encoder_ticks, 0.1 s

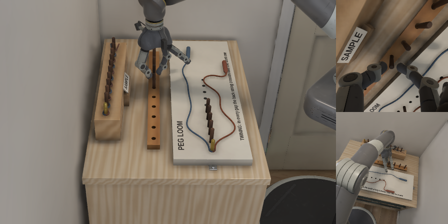R joints -29 45 2 70 -23 77 113, 643 340 893, 0 0 -100, -23 -97 0, 20, tips 0 -23 176, 30 125 156, 0 20 178, -30 124 157. Torso joints 668. Base. Camera -327 1425 1862, 50 -60 -62, -76 -65 2
1716,2561,2069,2842,1782,2926,3329,20,0,-23,176,30,125,156,0,20,178,-30,124,157,668,0,0,2048

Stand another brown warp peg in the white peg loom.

1716,2569,2069,2850,1789,2905,3336,10,0,-18,176,30,125,156,0,14,178,-30,124,158,668,0,0,2048
